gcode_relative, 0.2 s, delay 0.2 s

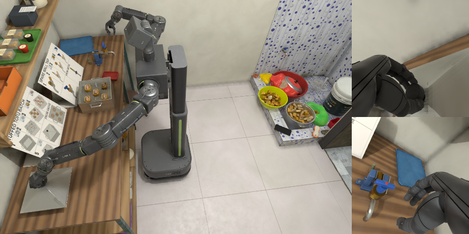R 329 -615 253, 0 0 -100, 91 -42 0, 28, tips 12 19 104, 20 60 105, 5 60 105, -8 34 55, -18 33 50. L 669 507 129, 8 5 -100, -88 -46 -9, 24, tips 13 -20 104, 20 -56 106, 5 -57 105, -8 -35 47, -18 -35 43. Base. Camera 35 1027 1266, -8 -60 -80, -99 13 0

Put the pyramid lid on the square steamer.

T2 G91 G1 X-17.5 Y-18.2 Z30.4 A-0.1 B0.0 C-4.0 S8.7
